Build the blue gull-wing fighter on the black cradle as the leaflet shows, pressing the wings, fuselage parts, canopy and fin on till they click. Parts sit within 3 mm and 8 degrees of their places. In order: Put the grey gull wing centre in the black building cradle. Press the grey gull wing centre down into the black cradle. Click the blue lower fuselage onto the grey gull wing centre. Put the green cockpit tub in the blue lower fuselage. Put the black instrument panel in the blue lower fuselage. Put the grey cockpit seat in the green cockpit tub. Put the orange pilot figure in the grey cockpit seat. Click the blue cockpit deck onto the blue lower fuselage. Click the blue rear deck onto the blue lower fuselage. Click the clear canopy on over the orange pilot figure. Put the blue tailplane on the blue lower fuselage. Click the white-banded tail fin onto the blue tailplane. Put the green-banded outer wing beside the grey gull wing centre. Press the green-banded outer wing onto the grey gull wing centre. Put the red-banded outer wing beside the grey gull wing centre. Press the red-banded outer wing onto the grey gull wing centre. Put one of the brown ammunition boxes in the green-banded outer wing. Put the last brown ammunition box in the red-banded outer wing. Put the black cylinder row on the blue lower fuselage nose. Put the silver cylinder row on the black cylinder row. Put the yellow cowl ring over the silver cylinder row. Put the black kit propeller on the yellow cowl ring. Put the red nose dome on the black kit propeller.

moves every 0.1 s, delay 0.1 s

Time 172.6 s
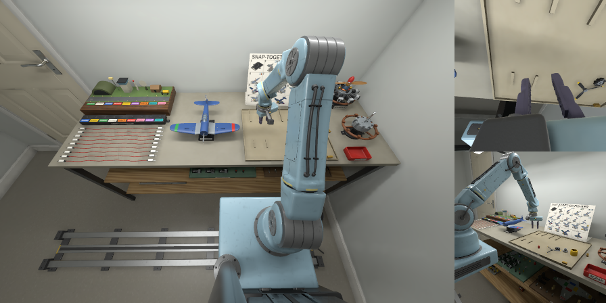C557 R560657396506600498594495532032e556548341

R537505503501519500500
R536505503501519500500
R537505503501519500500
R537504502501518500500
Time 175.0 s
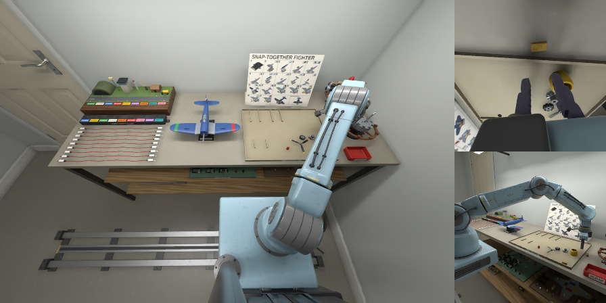C557 R655669401501600500521500402032e602587347

R518509501
R508507501
R503504500
hold
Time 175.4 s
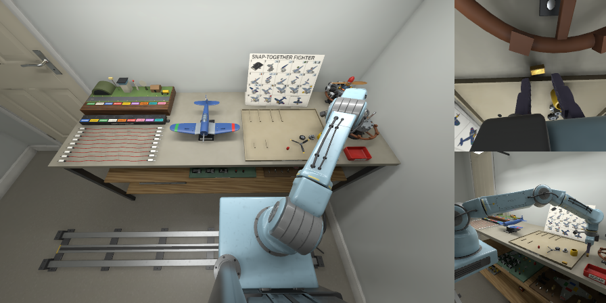C557 R660672401501600500518500402032e606593347

hold
R500504501500501500500
R500508501
R500511501
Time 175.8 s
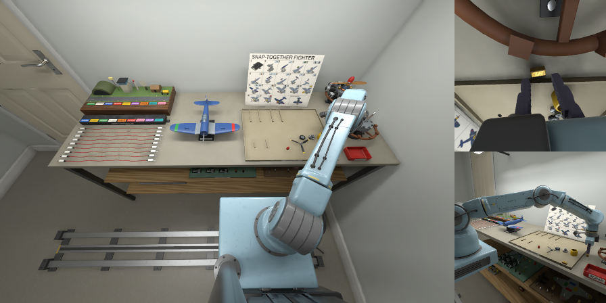C557 R660674401501600500517500402032e606595347

R500511500501501500500
R500509499
R500506499500500500500
hold
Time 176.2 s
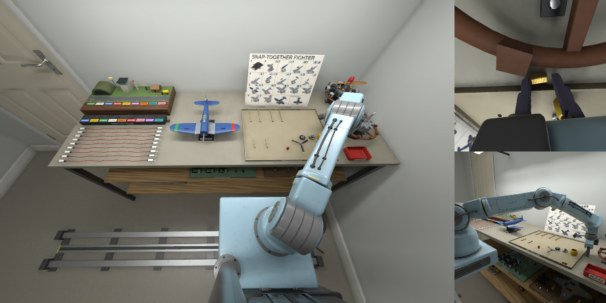C557 R660677401501600501517500401032e607597347

hold
R500500500500500500468
hold
hold
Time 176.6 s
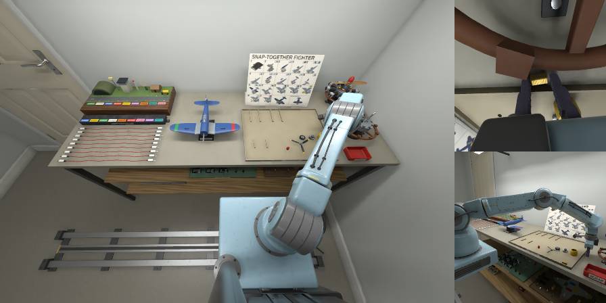C557 R660677401501600500517500401026e607597347

hold
hold
hold
hold
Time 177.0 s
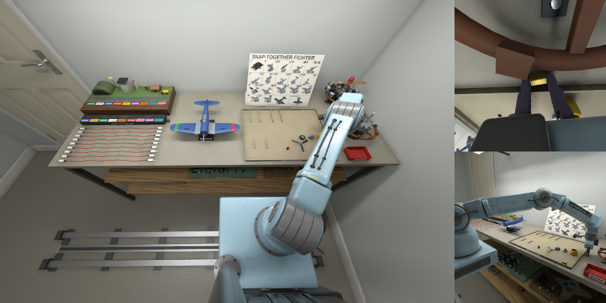C557 R660677401501600500517500401025e607597347

R500497500
R500492500
R500486500
R500484500
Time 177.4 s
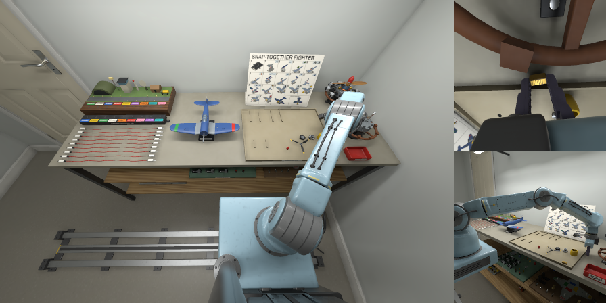C557 R660673401501600501517500401025e606595347

R500486500
R500491500
hold
R500498500
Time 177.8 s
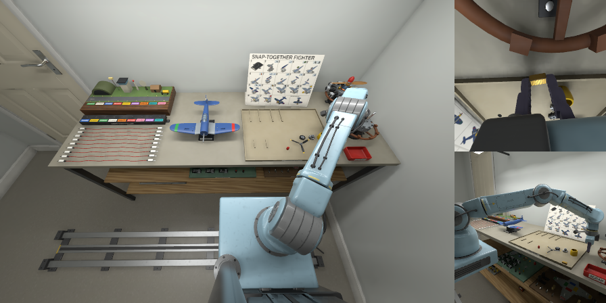C557 R660670401501600500517500401025e606592347

hold
hold
R492495500500498500500
R483488499500496500500
R471477498499493500500
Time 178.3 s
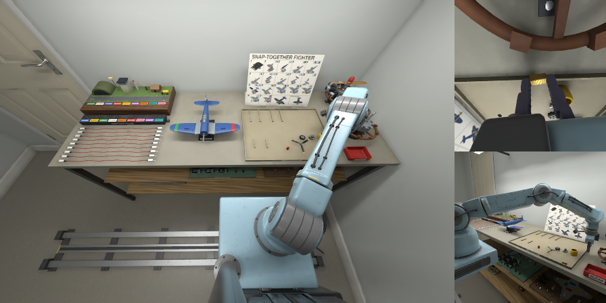C557 R658669401501600501519500402025e603587347

R461471497498491500500
R456468497498491500500
R454468497498490500500
R453471497498489501500
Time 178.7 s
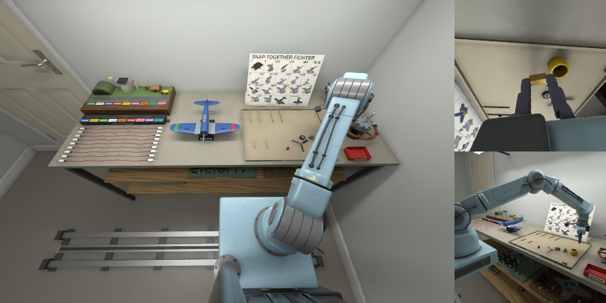C557 R641656400501600499531499405025e590568346

R449476497498490501500
R447483497498490500500
R446490497499490500500
R445495497499490501500
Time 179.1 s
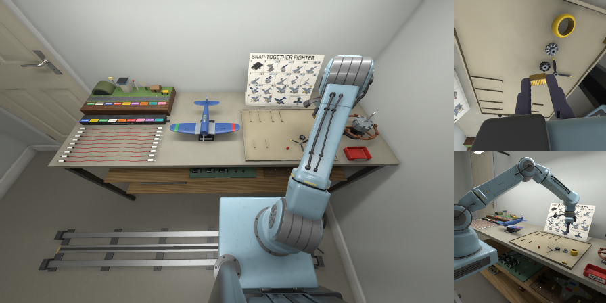C557 R616647399501600497547497412025e576555343

R445498496498490501500
R443500496498490501500
R444500497498490501500
R444500497498490501500
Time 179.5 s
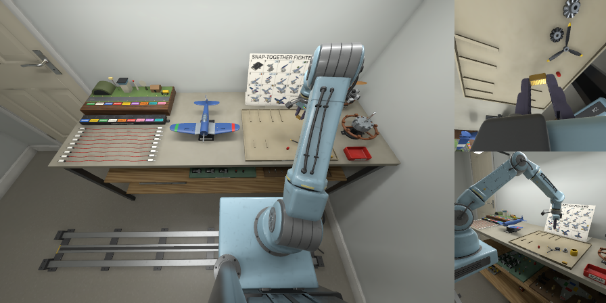C557 R595646398501600495558496419025e563549341

R444500496499490500500
R445500496499490501500
R444500496498489501500
R445500496498490501500
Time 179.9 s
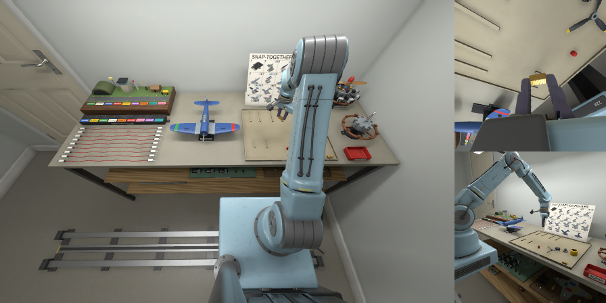C557 R570646397500600493570495429025e551546339

R444500496499490501500
R444499496499490501500
R445500497499490501500
R444500496499490501500
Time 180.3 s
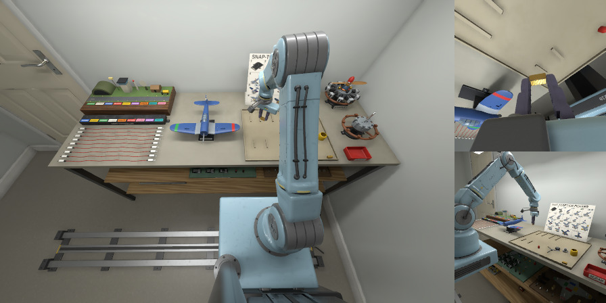C557 R546646396501600491580494441025e540545337

R443500496498490502500
R444500496498490502500
R445500497499490501500
R444500496499490501500
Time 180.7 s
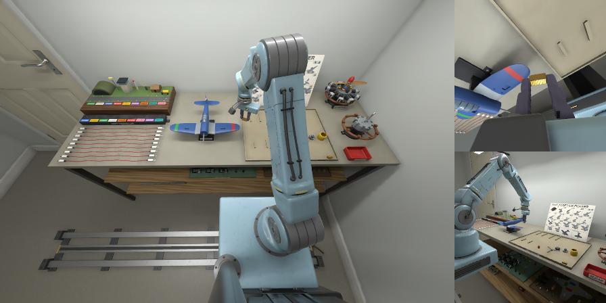C557 R521646395500599489589495454025e529546337

R444501496499490502500
R445501496499490502500
R444500496499490502500
R444500496499490501500
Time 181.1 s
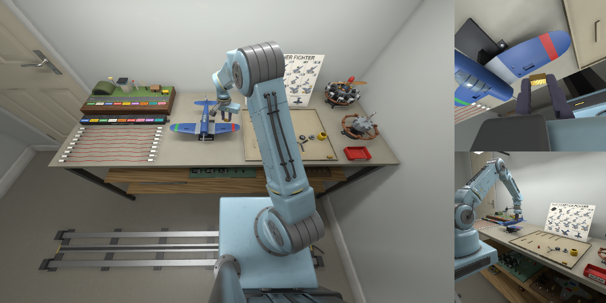C557 R494646393500599487595496470025e518551337

R445500497499490501500
R445500496498490502500
R444500496498490502500
R445501497499490502500
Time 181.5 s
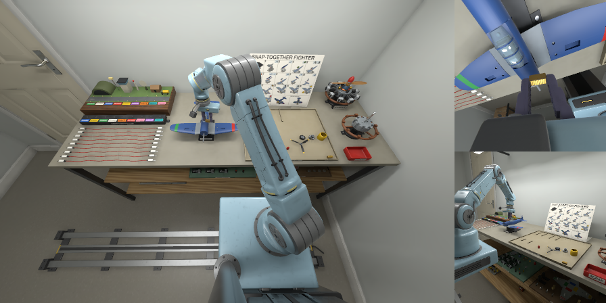C557 R469646392500599485599497485025e506559338

R446503496499491502500
R454511497499492502500
R465519498499493502500
R481523499
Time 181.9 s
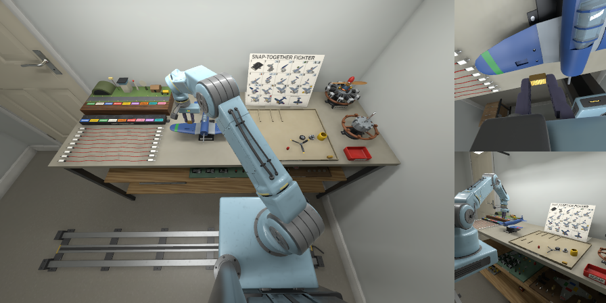C557 R449651391500599483600500498025e495573339

R494521500500499501500
R501512500
R501506500
hold
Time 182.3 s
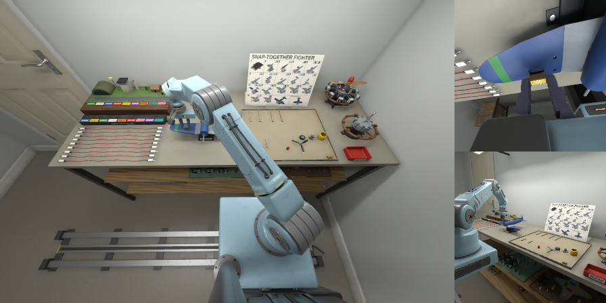C557 R448657391499599483600501499025e494576340

hold
hold
R500503500
R500506500501500499500
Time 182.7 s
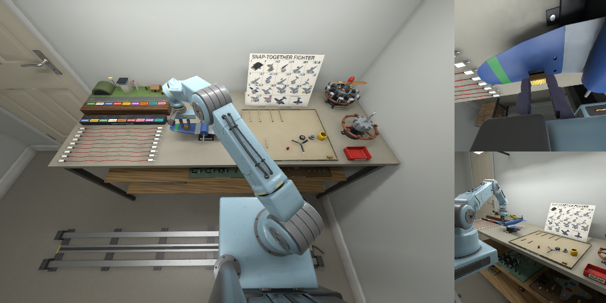C557 R447658391499599483600500499025e494577340

R501507500
R500504500
R499502501501500500500
R498501502503500500500
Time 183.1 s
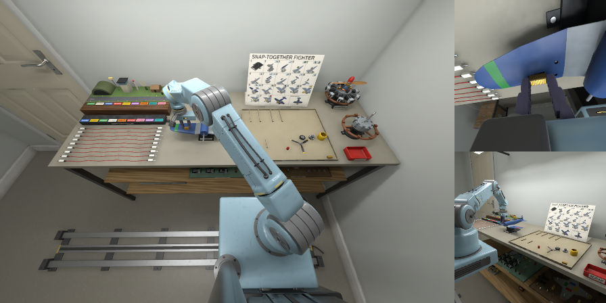C557 R447659391500599484600500499025e493577340

R499501501509500500500
R500502501514500500500
R500503500512500500500
R501504500506500500500
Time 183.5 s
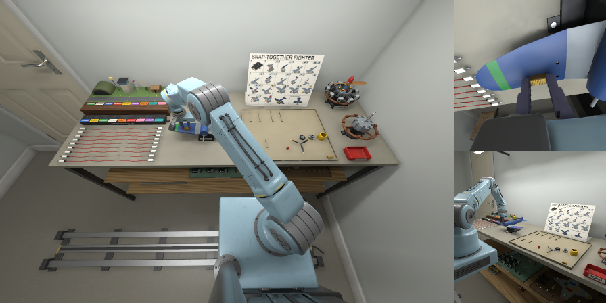C557 R447660391500600499600500499025e492571336

hold
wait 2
R499501500
R499501500500500500510
R499501500500500500506
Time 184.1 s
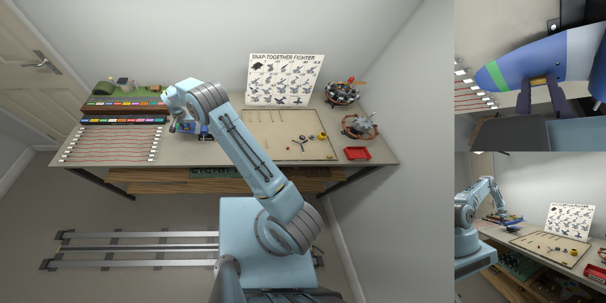C557 R447661391500600501600500499029e492571335

hold
hold
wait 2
R499493500
R500485500
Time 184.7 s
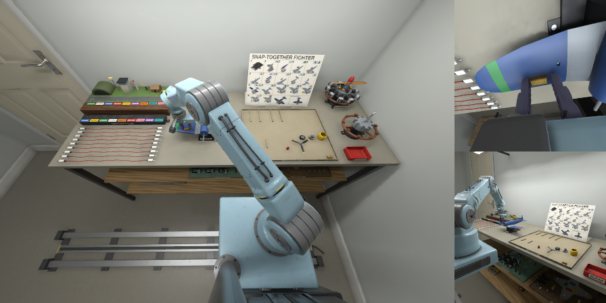C557 R447661391500600500600500499031e492570335

R507476499
R516474498500499500500
R532480495
R546491491500499500500
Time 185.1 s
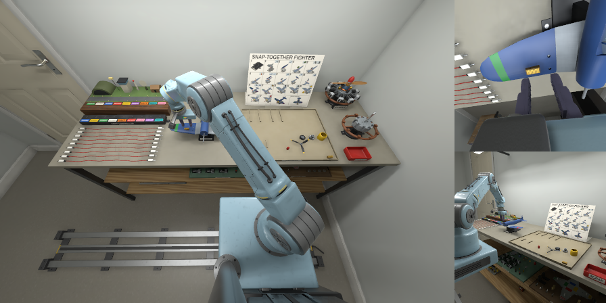C557 R452651390500600501600500500031e497561333

R554497490500499500500e534468497
R555499489
R555500490500499500500
R555499490
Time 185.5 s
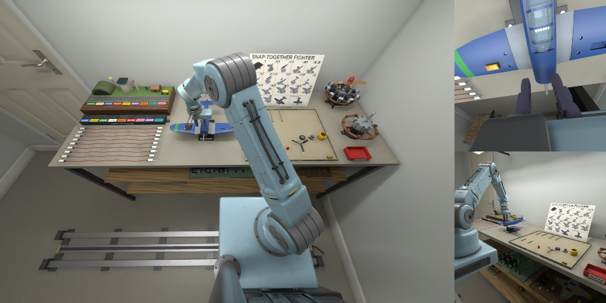C557 R475650385500600501600500501031e511548331

R556499490500499500500
R556500489
R555500489499499499500
R555500490499499499500
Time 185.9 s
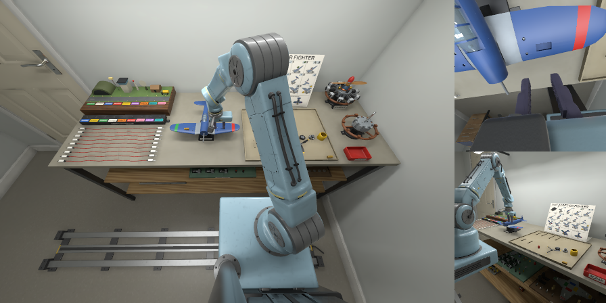C557 R499650380500600501600500502031e525540328

R554500491
R555499490500499500500
R556499490
R555500490
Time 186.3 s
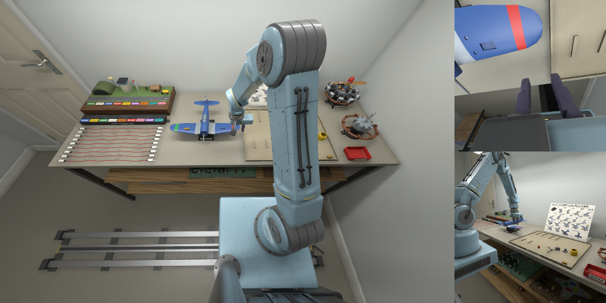C557 R523649375500600501600500503031e538535326

R555500490500499500500
R555500490
R555500490
R554500490
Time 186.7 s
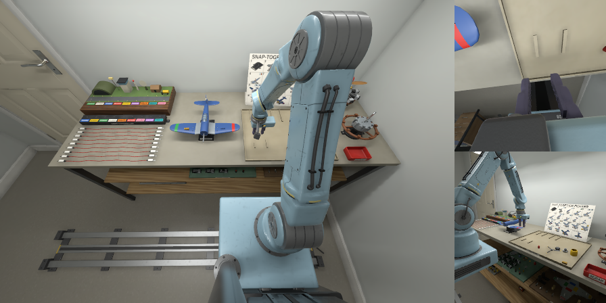C557 R550650370500600501600500504031e552532323

R556500490500499499500
R555500490
R554502490500499500500
R554504490
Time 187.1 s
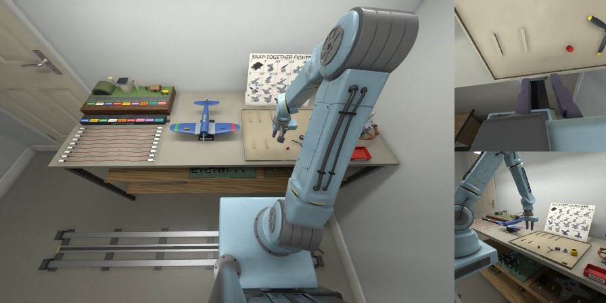C557 R571650366501600501600499506031e566531320

R555507491
R555511491500499500500
R554514490
R553516490
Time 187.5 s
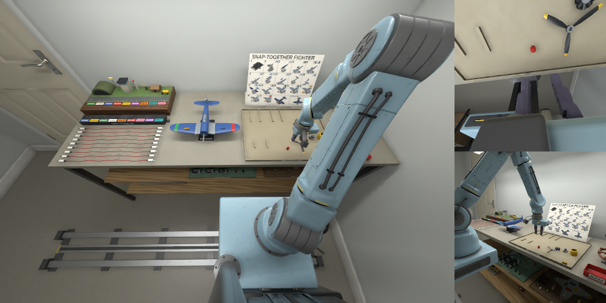C557 R595653361500600500600500507031e581535319

R552516491
R552516490500499499500
R552516490
R552517490500499500500
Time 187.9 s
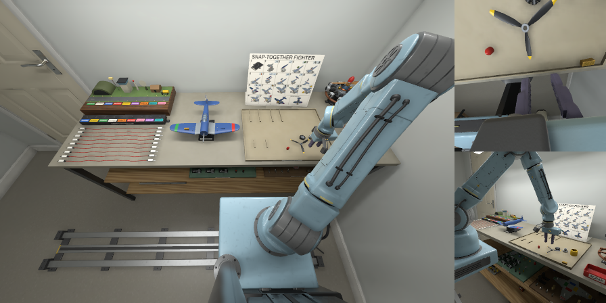C557 R620661355501600500600499508031e596542318

R550517491
R543516492
R531515494
R520513496
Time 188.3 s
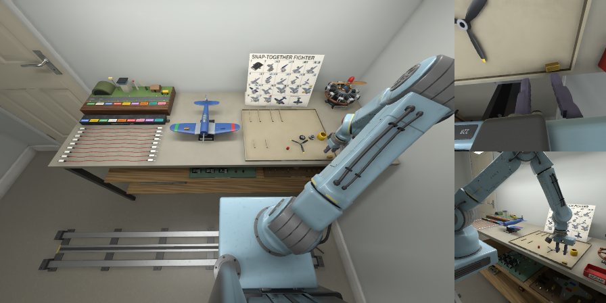C557 R638668352500600500600500509031e609551316

R509508499
R502504500
hold
hold
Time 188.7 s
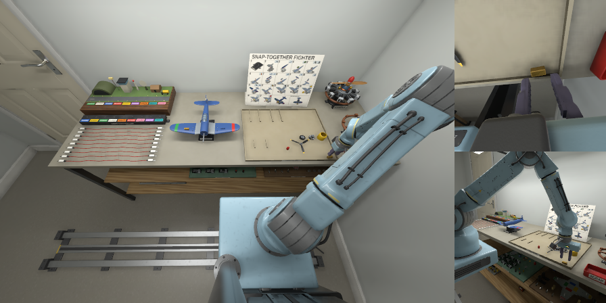C557 R641671351501600500600499509031e611553317

R500500500
hold
R500501500
R500507500
R500513500
R501514500
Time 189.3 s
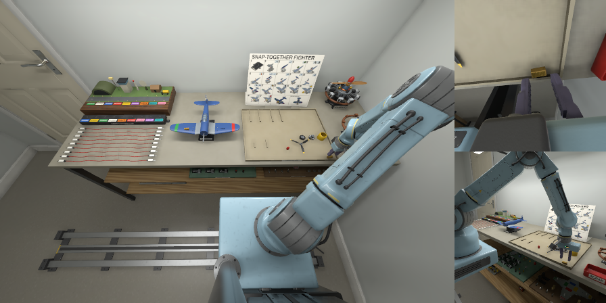C557 R641673351501600500600499509031e612555318

R501510500
R501505500
hold
hold
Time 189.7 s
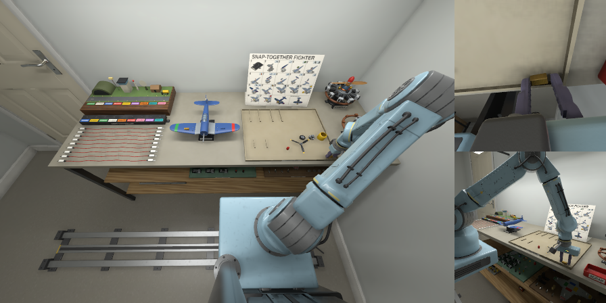C557 R641676351501600500600499509031e613557319

R500500500500500500469
hold
hold
hold
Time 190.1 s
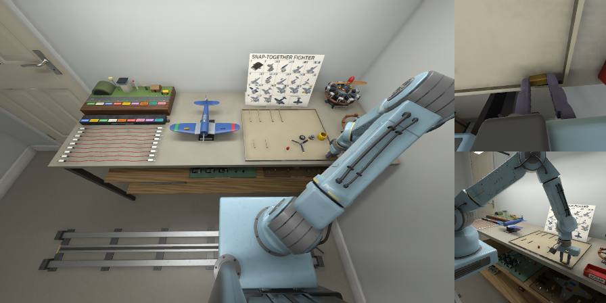C557 R641676351501600500600499509025e613557319

hold
hold
hold
R500496500
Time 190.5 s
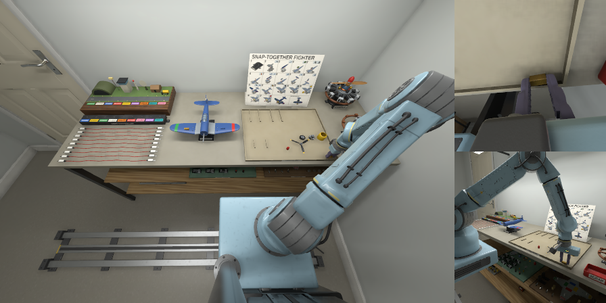C557 R641676351501600500600499509025e613557319

R500492500
R500487500
R500484500
R500486500
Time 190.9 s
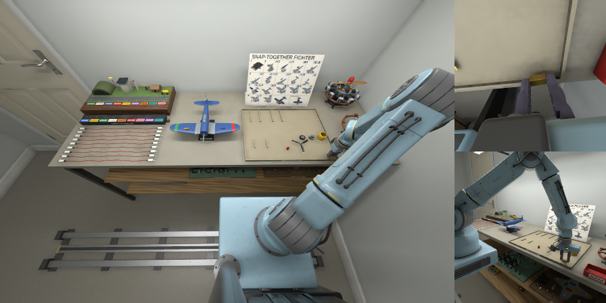C557 R641671351501600500600499509025e612553317

R500491500
hold
hold
R500500500
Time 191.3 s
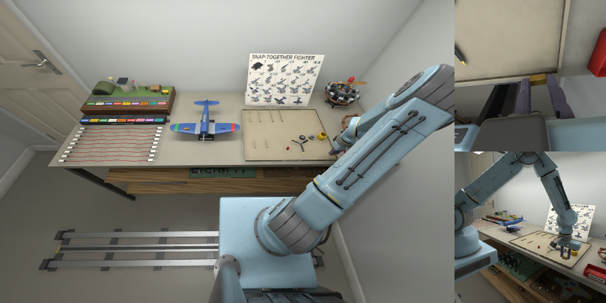C557 R641669351501600500600499509025e611552316

hold
R498500500
R491499502
R481498505
R467497509499500500500
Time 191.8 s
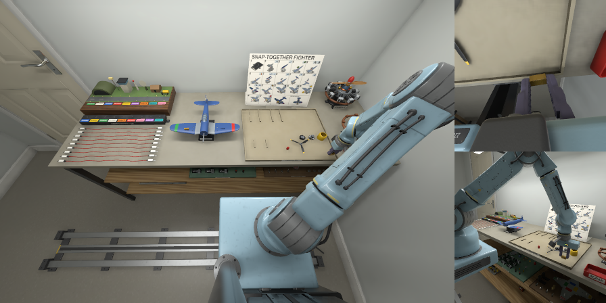C557 R637668352501600500600499509025e608550317

R455495512498501500500
R447494513498501500500
R446495513498501500500
R447495513498501500500
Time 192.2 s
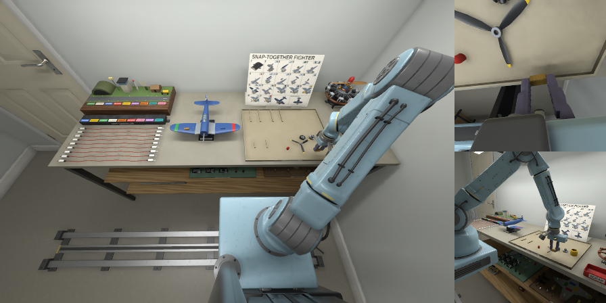C557 R616666358501600498600500507025e595546324

R447494514498501500500
R447494513498501500500
R447495513497501500500
R446495513
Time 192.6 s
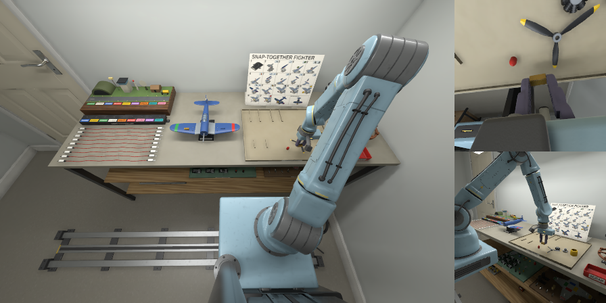C557 R590664365501600494600499505025e579542330

R446494513498501500500
R447494513498501500500
R447495514498501500500
R448495514498501500500
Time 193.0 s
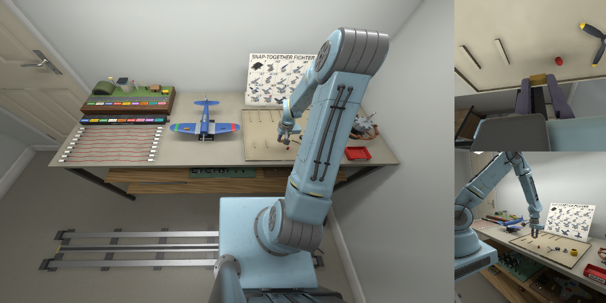C557 R570661371501600492600499504025e563541334

R447495513498501501500
R447495513498501501500
R448495513498501500500
R447494513498501500500
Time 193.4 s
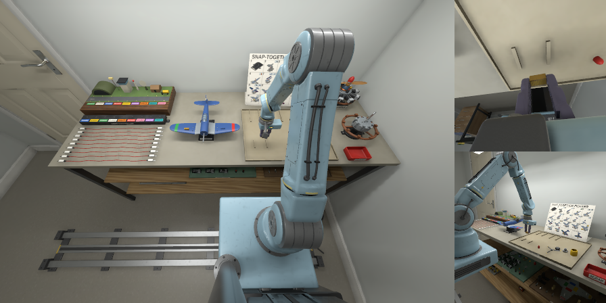C557 R547659377500599489600500503025e549542336

R447494513498501500500
R448495513498501500500
R447495513498501500500
R446495513498502500500
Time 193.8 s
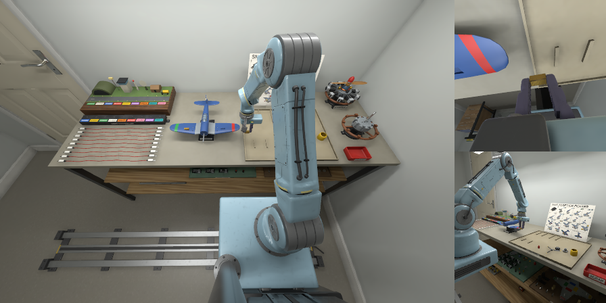C557 R524657383500599486600500501025e536546338

R448495513
R451497513499501500500
R457498511499501500500
R468502508
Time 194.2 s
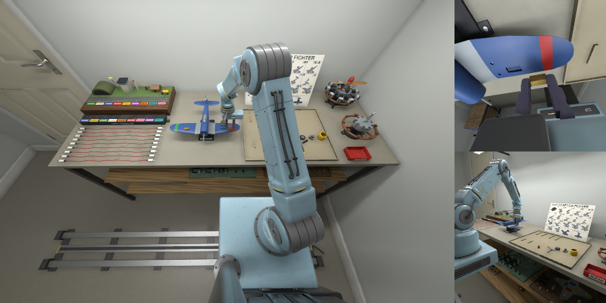C557 R503655389500599484600500499025e524552340

R480505505
R491505503
R498503501
hold
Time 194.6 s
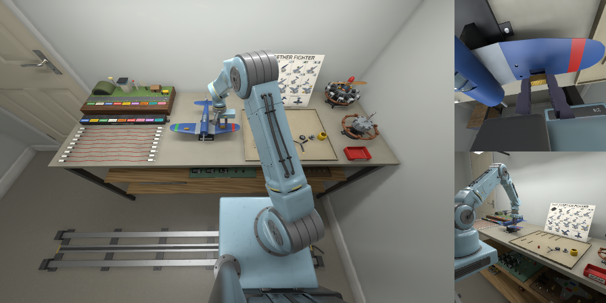C557 R497657391500599484600500499025e521555341

hold
R500500500
hold
R500501500
R500504500
R500506500499500500500
R500506500
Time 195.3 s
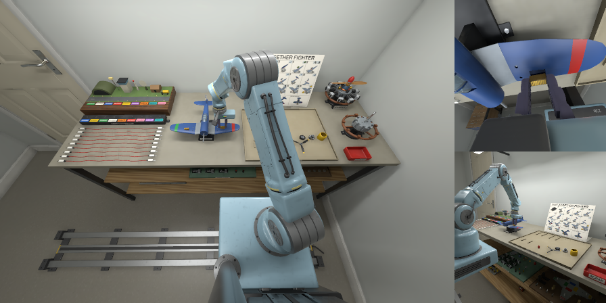C557 R497658390500599484600500499025e521556342

R500505500500500500500
R501503501502500500500
R502501502504500500500
R501501501509500500500
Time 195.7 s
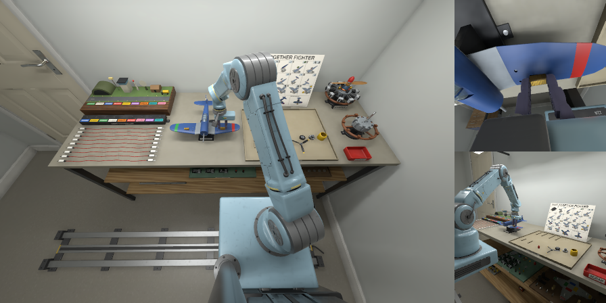C557 R498660391500599486600500499025e521556342

R500501500514500500500
R500502500511500500500
R500503499505500500500
R500503500502500500500
